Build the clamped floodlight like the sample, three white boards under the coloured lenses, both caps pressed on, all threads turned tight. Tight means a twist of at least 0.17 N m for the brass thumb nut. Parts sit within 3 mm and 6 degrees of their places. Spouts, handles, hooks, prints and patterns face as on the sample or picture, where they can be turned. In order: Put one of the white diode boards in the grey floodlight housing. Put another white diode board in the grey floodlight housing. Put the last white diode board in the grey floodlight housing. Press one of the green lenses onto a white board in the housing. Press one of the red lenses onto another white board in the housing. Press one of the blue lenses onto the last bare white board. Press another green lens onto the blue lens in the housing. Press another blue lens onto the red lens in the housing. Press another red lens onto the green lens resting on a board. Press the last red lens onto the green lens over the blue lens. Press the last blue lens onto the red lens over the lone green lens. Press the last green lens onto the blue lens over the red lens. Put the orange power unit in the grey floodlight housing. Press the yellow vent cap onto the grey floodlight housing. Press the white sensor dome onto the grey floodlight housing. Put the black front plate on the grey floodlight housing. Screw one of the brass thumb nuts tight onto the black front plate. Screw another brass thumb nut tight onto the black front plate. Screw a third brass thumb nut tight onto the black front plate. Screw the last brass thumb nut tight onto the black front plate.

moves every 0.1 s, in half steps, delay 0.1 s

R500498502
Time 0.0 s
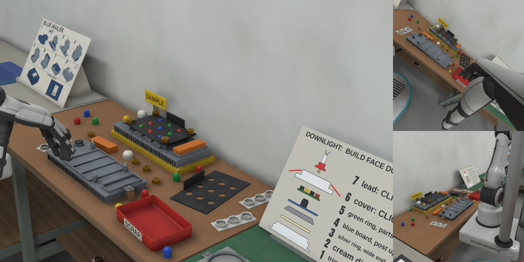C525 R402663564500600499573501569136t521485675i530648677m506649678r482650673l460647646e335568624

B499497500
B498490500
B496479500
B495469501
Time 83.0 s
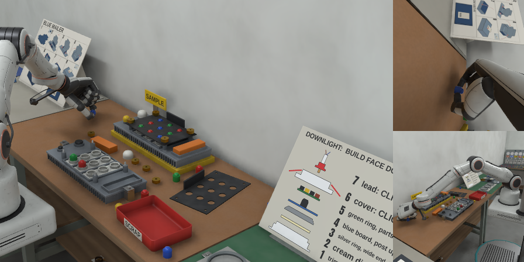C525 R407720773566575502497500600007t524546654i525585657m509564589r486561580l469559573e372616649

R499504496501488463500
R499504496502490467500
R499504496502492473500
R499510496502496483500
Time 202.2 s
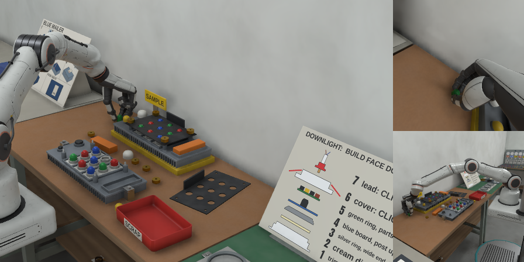C525 R430719771501600500579500562014t522548677i534583678m509584678r486557590l470555581e389622650

R501486498r500500496l501501497
R499474496r499501496l500501497
R499452488500506500500
R498434476500512500500t500510498r499501496l500501497
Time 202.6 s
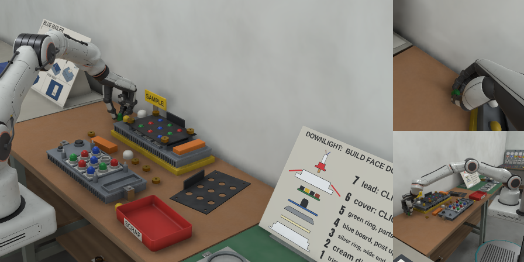C525 R431716771501600500579499562014t522548677i534583678m508584678r486557586l470557577e389621650

R499424453500516500500
R499430428500520500500t500511497m500493497r500501497l500501497
R501444409498522500500t500513496i499495498r500502498l500501498
R500458397498524500500m500492497r500502498
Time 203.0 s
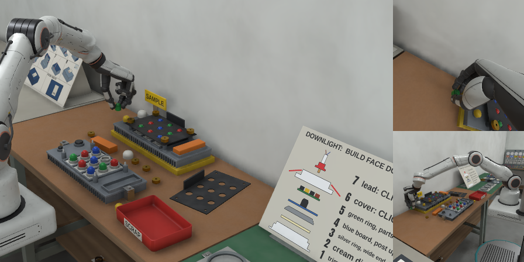C525 R430702762501600501585499552014t522548677i534583678m508584678r486558582l469558574e387607643

R501472395498526500500l500501499
R500478391496526501500r499502499
R500484391496528501500
R500490391496528501500
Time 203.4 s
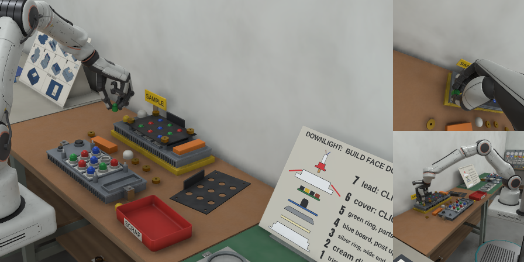C525 R430695739500600502594499535014t522548677i534582677m509584679r486560580l469559572e384590629

R500494389496528499500
R502496388496528499500
R500498391496526501500
R502500388496528501500
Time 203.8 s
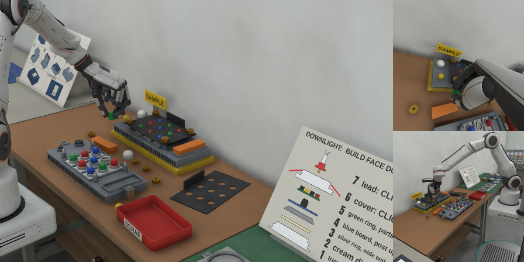C525 R430694716501600501599499515014t522548677i534582677m509584679r485561580l469560572e382580617

R499504387496528501500
R500508389498526500500
R500516391496524501500
R502524397496522501500
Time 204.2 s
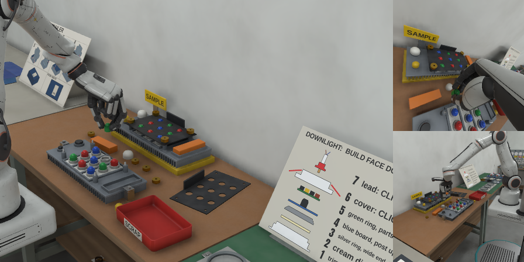C525 R430695692500600502600500495014t522548677i534582677m509584679r485561580l469560572e380573604

R502536415496518501500
R502544440498514499500
R500540467498510499500t499513496m500491496
R499528488t498509498i499497500m500493497
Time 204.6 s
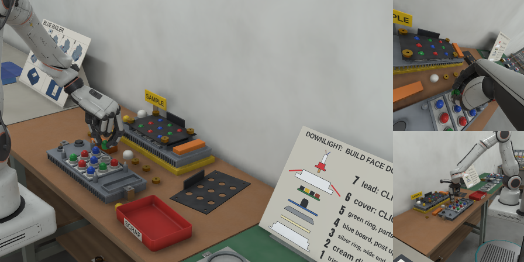C525 R431703674501600501598500482014t522548677i534582677m509584679r485561580l469560572e380571599

R499514496t498510497i499497499
Rt498509497
Rt499509497
hold
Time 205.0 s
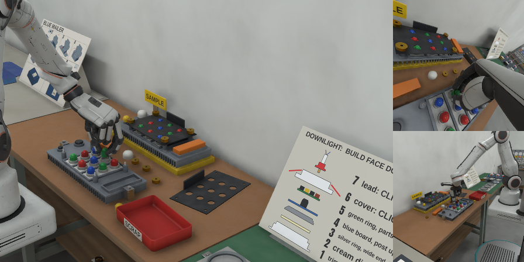C525 R430707673501600500598499480014t521547677i534582678m509584678r485561580l469560572e380572602

hold
R500500498
R500504498
R500506498
R500508498
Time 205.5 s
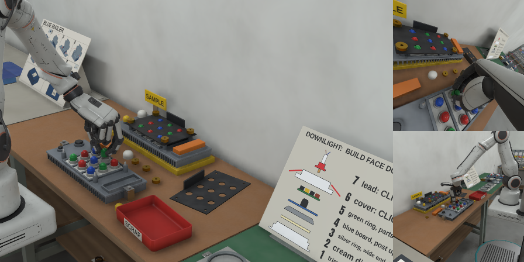C525 R430707673501600500598499480014t520547677i534582677m509584678r485561580l469560572e380572602

R499508496
R499508496
R501506498
R501506498
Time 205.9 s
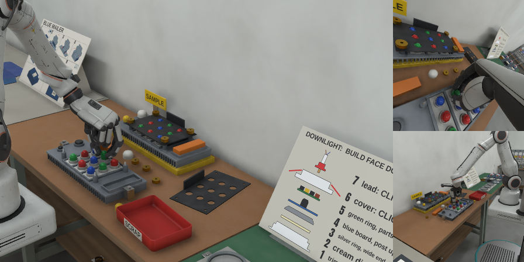C525 R430709673501600500598499480014t521547677i534582677m509584678r485561580l469560572e381573603

R500508498
R500508498
Rt500510498
Rt500512497m500493497
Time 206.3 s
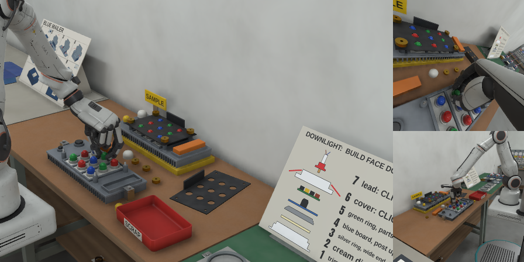C525 R430711673501600500598499480014t521547677i534582677m509584678r485561580l469560572e381573604

Rt500513497m499492497
Rt500514496i499497499
Rt500510497m500494497
Rt500503499i500499500m500498499
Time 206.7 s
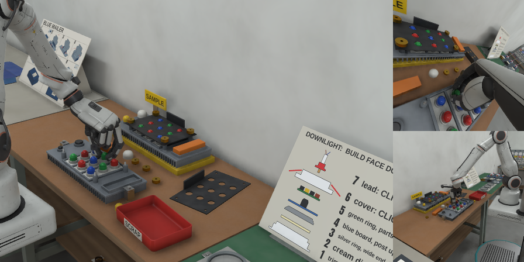C525 R430711673501600500598499480014t521547677i534582677m508584678r485561580l469560572e381573604

R499502496t500499500i500501500m501500500
R500500498t500498500m500501500
Rt500498500i500502500m500502501
R500498498t500498500i500503500m500503501
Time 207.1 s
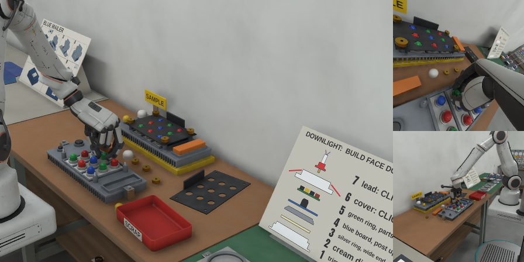C525 R430711673501600500598499480017t521545677i534583677m509584677r485561580l469560572e381573604

R500494498t500497500i500504500m500504501
R500486498t500498500m500505501
R501478498t500499500m500503500r500499502l500499502
R500470500500502500500t500501500i500501501m500501500r500500505l501497507
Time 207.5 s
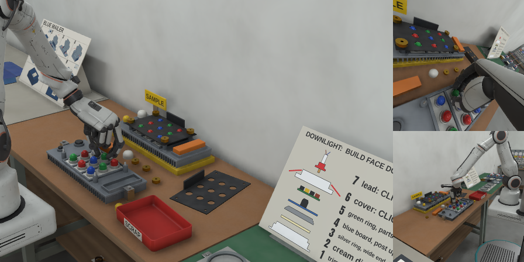C525 R430710673501600500598499480024t521542677i534587677m509588678r485561580l469560572e381573604

R499468504500506500500t500499500i500504501m500502500r501498505l500498505
R497470513500508500500t500494500i500509501m500508500r501495506l501498507
R496478519500508502500t500488500i500514500m500513500r500497506l500500504
R496484526500510502500t501484500i500517500m500516500r500498505l501501504
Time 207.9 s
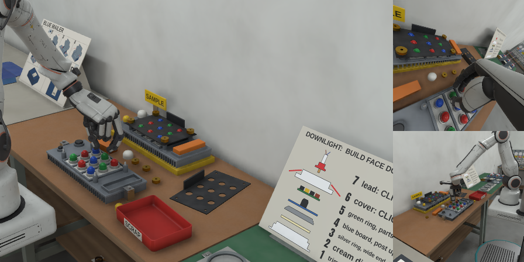C525 R430703674501600500597499476029t521541677i534591678m509592678r486558586l468557578e380572601

R497488530500510500500t501482500i500518500m500517500l501500502
R495492532500510500500t500482500i500518500m500518500r500500503l501500502
R495494530500512500500t500482500i500517500m500518500r500500503
R494494528500512500500t500482500i500517500m500518500l500499501
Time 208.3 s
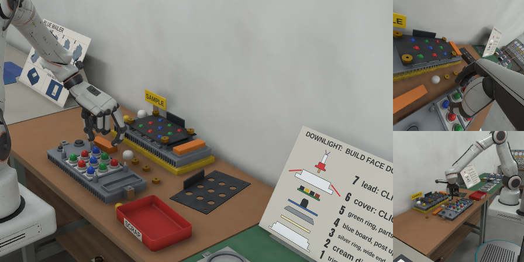C525 R429700681500600500595500469071t521520677i534613679m509613678r486556591l469557583e380574606

R494496528500510500500t500482500i500517500m500517500r500501502l500499501
R496498528500510500500t500484499i500516499m500516499
R496498528500512502500l501499501
R496498528500512502500m500505500
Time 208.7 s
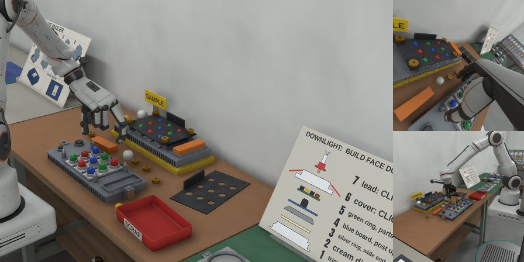C525 R428700688501600499592499460116t521498677i534635679m509635678r486557594l469556584e381578613

R496498526502512500500t500498500i500501500
R496500526502510500500
R494500528500510500500
R494500526500512500500
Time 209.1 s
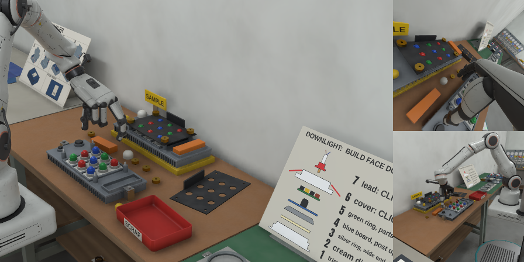C525 R427700694501600500588499452126t521493676i534640678m509640678r486557594l470555585e381582619

R494500526500512500500
R496502526502510501500
R494504528502510501500
R494504528500512500500
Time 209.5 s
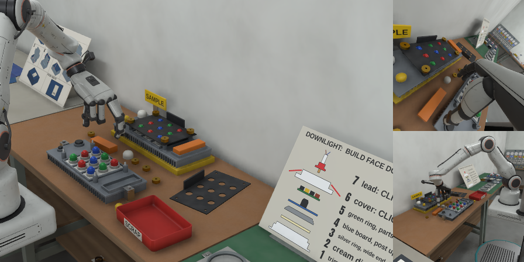C525 R426700701500600500583499444126t521493677i534640678m509640678r486557594l470555585e382587626

R494506528500512500500
R496510528502510500500
R496512526502510500500
R495516524500510502500
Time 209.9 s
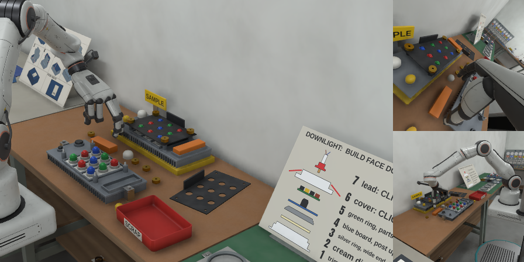C525 R424702708501600499578499437126t521493677i534640678m509640678r486557594l470555585e382594633

R497520521500510502500
R499522513502508500500
R499520504502506500500
R500514500
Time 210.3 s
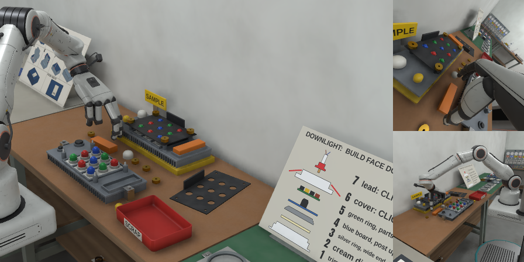C525 R424706713500600499573499431126t521493677i534640678m509640678r486557594l470555585e383601639

R501506498
hold
R500498498
hold
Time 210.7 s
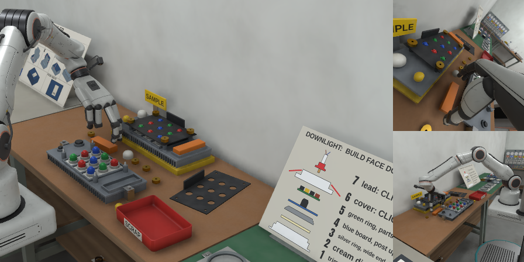C525 R424709713500600500572500430126t521493677i534640678m509640678r486557594l470555585e383602640

hold
R499510496
R499522496
R501532498
R501532498
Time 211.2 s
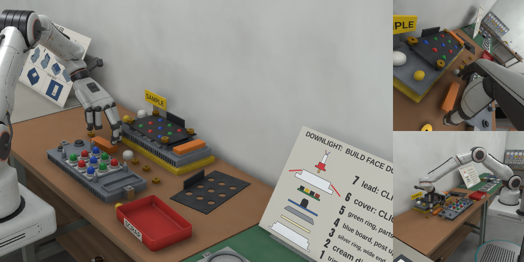C525 R424711713500600500572500430126t521493677i534640678m509640678r486557594l470555585e383603641

R500526498502500500500
R500518498t500503500i500497500m500497500
R499510496t500505500i500494500m500495500
R499506496t500505500
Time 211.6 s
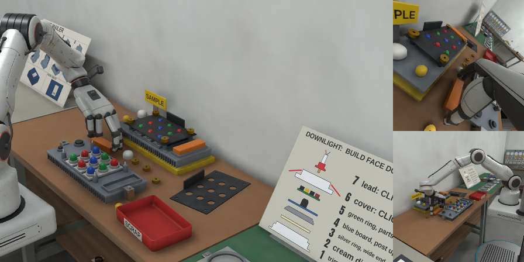C525 R424718713500600500572500431124t521493677i534639678m509640678r486557594l470555585e383605642

Rt500505500i500495500m500495500
Rt500505500i500495500m500495500
R501498498t500505500i500495500m500495500
Rt500504500i500499500m500495500
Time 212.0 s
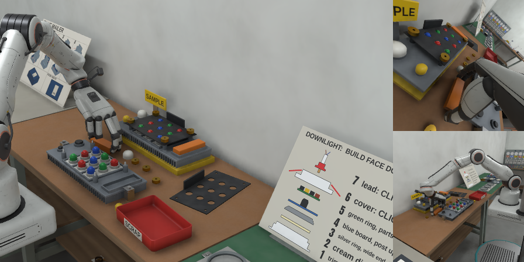C525 R424719713500600500572500431111t521500677i534632678m509633678r486557594l470555585e383606643

Rt500499500i500501500m500495500
R500498498t500501500i500499500m500499500
Rt500510501i500494501m500497500r500500498l500500498
Rt500520501i499490501m500493500r500500496l501500496
Rt501525500i499488500m500489499r500500496
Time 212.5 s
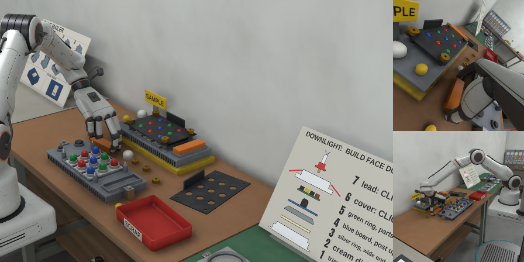C525 R424719713500600500572500431106t521502677i534630678m509630678r486557594l470555584e383606643

Ri499488500r500500496l501501496
R500496498m500489499r500500496l501501496
R500486498i499487501r500500496
R501474496500502500500r500501496l500501497
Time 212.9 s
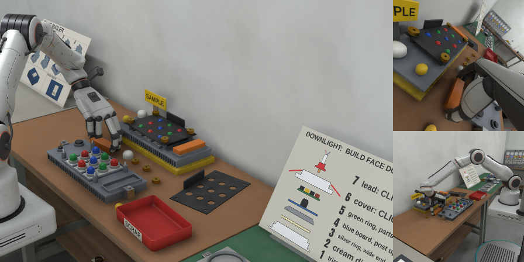C525 R424719713500600500572500431103t521504677i533629678m509629678r486557589l470556579e383606643

R503454489500512500500r499501496l500501497
R505440478500524500500
R511440462500532500500r499501496l500501497
R516448447500536500500
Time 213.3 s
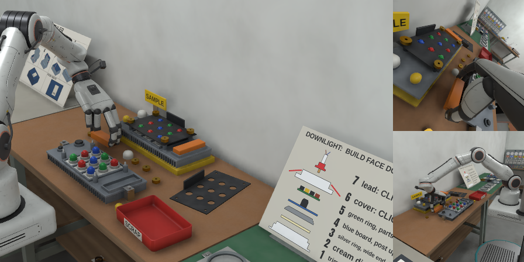C525 R424710711501600500565500424103t521504677i533629678m509629678r486558584l470557575e384603640

R520460438498536500500
R521468433498538500500r500502498l500501498
R520478431498540500500
R519482434498538500500
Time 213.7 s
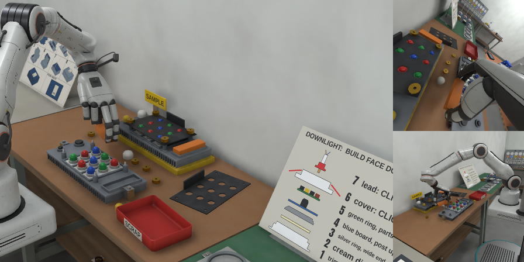C525 R428701698501600501542500409103t521504677i533629678m509629678r486559581l469558573e388596634

R519486434498538500500r500502499
R519490436498538500500
R519492436498538500500
R519494436498538500500
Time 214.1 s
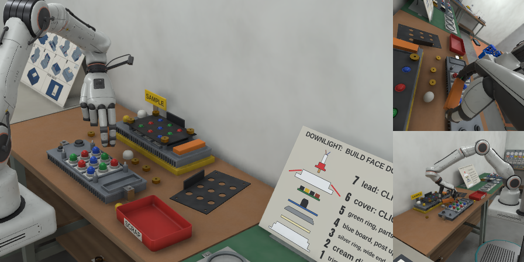C525 R432699685501600501514501401103t521504677i533629678m509629678r486561579l469559572e393591628

R519494436498538500500
R520496438498538500500
R520496438500538500500
R521498435500538500500
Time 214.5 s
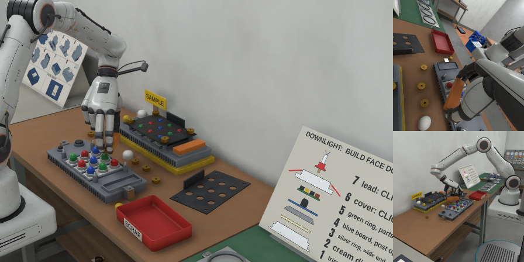C525 R437698671501600500485500401103t521504677i533629678m509629678r486561579l469559572e398587622

R519498436499538502500
R521498433499538502500
R522498431498538500500
R522500429500538500500
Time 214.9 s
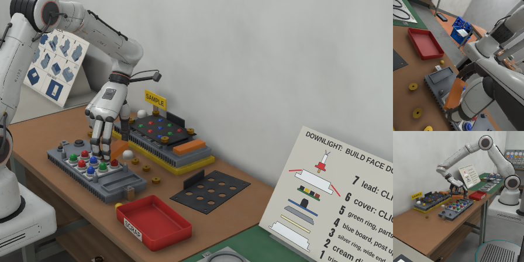C525 R441698657500600500457500410103t521504677i533629678m509629678r486561579l469559572e402584614

R522504429500536500500
R521510427498536500500
R519520436498532500500
R516528447500526500500
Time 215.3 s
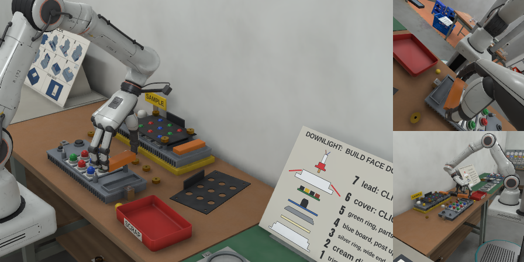C525 R446700642501600500433501426103t521504677i533629678m509629678r486561579l469559572e406581606

R508528467500518500500
R501522487500508500500
R500512498
hold
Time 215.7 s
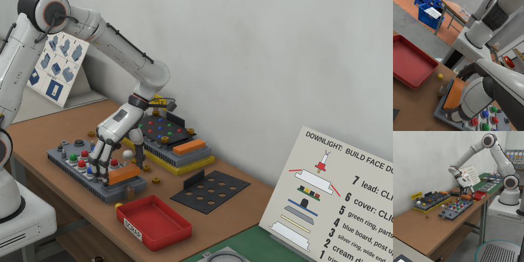C525 R448706634500600500423500437103t521504677i533629678m509629678r486561579l469559572e410581603

R500496498500500500500
hold
hold
R500500498
R500504498
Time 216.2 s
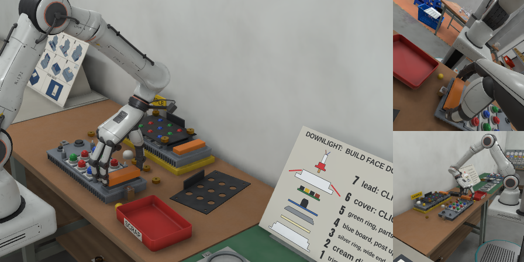C525 R448707634500600500423500437103t521504677i533629678m509629678r486561579l469559572e410581604

R500506498
R498508499
R498510499
R500510498
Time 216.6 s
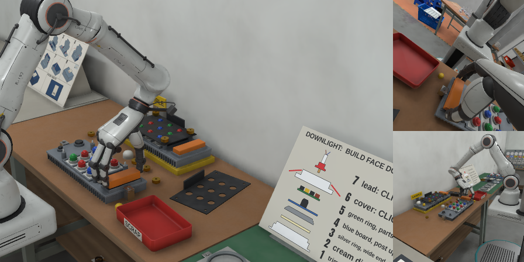C525 R448709634500600500423500437103t521504677i533629678m509629678r486561579l469559572e411582604

R500508498
R500508498
hold
hold
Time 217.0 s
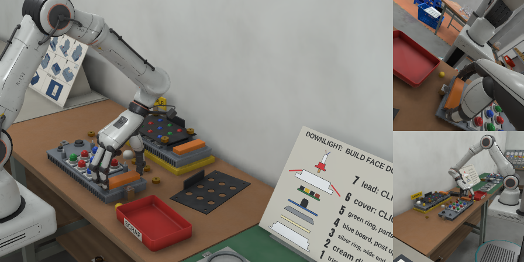C525 R448711635500600500423500437103t521504677i533629678m509629678r486561579l469559572e412583605

hold
R500500498
R500504498
R500504498
R500498498
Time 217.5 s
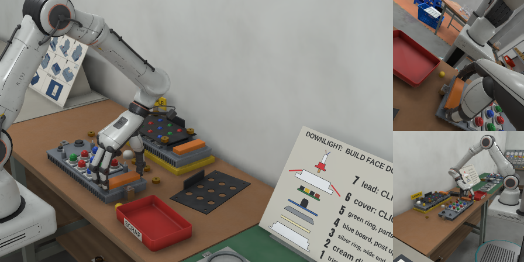C525 R448712635500600500423500437103t521504677i533629678m509629678r486561579l469559572e412583605

hold
hold
hold
hold
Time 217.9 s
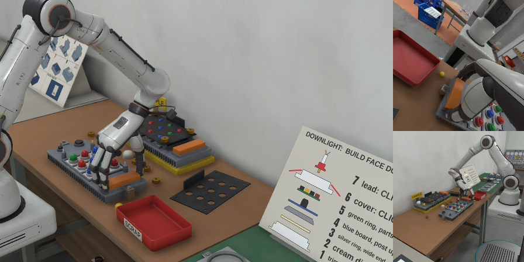C525 R448712635500600500423500437103t521504677i533629678m509629678r486561579l469559572e412583605

hold
Rt501522500i500489500
Rt500510501i500495501m500495500
R500498498t500499500i499500500m500500501
Ri500501500m500501500
R500496498t500499500i500502500m500502500
Rt500499500i500502500m500502499
R500494498t500498500i500503500m500503500
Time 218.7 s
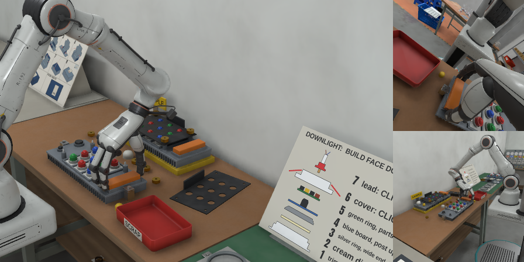C525 R448711635500600500423500437107t521502677i533631678m509631678r486561579l469559572e412583605

R500488498i500501500
R500482498i500501500r500499502l500499502
R500478498t500499500i500501500r500495505l501497507
R499476496t500502500i500498500m500498500r500496514l501497513
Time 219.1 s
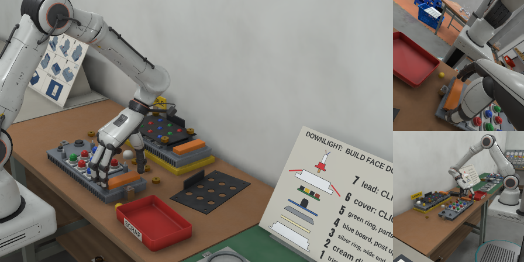C525 R448709634500600500423500437112t521500677i533633678m509634678r486561580l469559572e411582604

R498476490500502500500t500508500i500492500m500492500
R498476484500504500500t501512500i500489500m500488500
R499482480500504500500t500511500i500489500m500488500
R500488475500506500500t500511500i500489500m500488500
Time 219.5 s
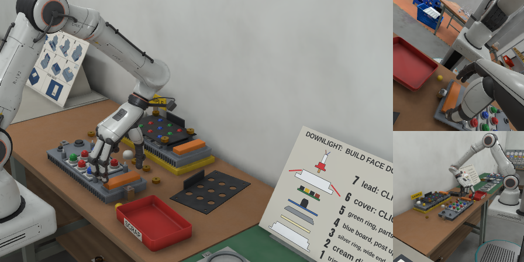C525 R448704633500600500422500438098t521507677i533626678m509627678r486557593l469556585e409580602

R500494473498506500500t500510500i500489500m500488500
R502496473498506500500t500510500i500489500m500488500
R502496473500506500500t500509500i500488500m500487500
R499498471500506500500t500509500i500488500m500487500
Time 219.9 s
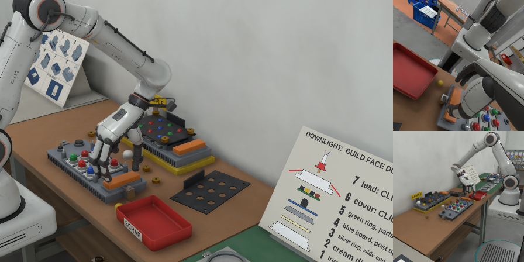C525 R448703628500600500419500441071t521519677i533612678m509611678r486557594l470556585e409578598

R499500471500504500500t500509500i500487500m500487500
R499500471500506500500t500510500i500488500m500493500
R500500473500506500500t500510500i500494500m500494500
R500502473500506500500t500510500i500496500m500496500
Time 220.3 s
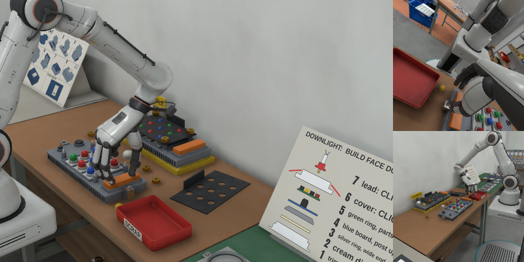C525 R448703622500600500417500445044t521530677i533597678m509596678r486557594l470556585e408577595

R500506473498506500500t500504499i500496499m500494499r500500499l501500499
R500506473498506500500t500501500i500498500m500499500r500500501l501500500
R500510475500504500500t500502499i500499499m500499499r500500501
R499512478500504500500t501510498i500496499m500497498r500501498l500500498
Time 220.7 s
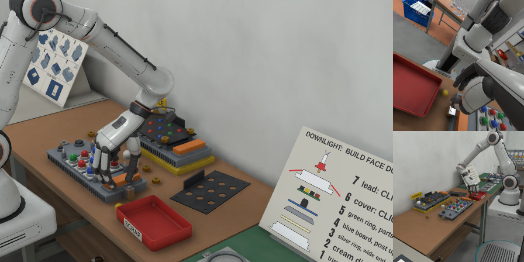C525 R449704616500600500414500449031t521538676i533591678m509591678r486557593l470556585e408576593

R500516482500506500500t500501500i500501500m500501500r499500500l500499500
R500518484t500502500i500499500m500499500r500500499l500500499
R500520490500504498500t499496501i500503501m500503501r500500501l500500501
R499518494
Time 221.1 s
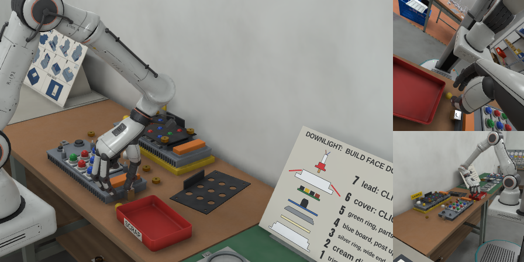C525 R449708612500600500413500451027t522542676i533591678m509591677r486557593l470555584e410576592

R499512496r500500501
R500504498
R500500500500500500500
hold
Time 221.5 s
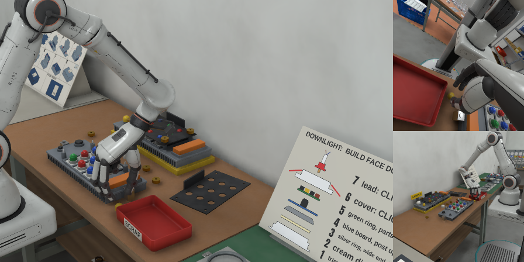C525 R449711611501600500412500453030t521540676i533592678m509593678r486557594l470556585e411577592

hold
R498500499
hold
R498510499
R500522498
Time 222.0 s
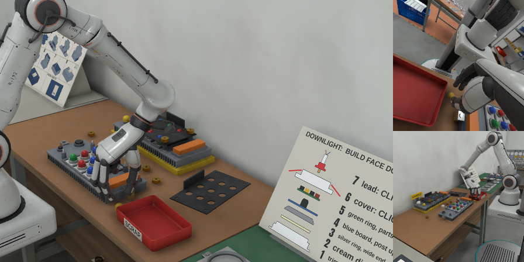C525 R449711611501600500412500453030t521540676i533592678m509593678r486557594l470556585e411577592

R500530498
R500532498
R498528499
R498520499t500502500i500497500m500498500
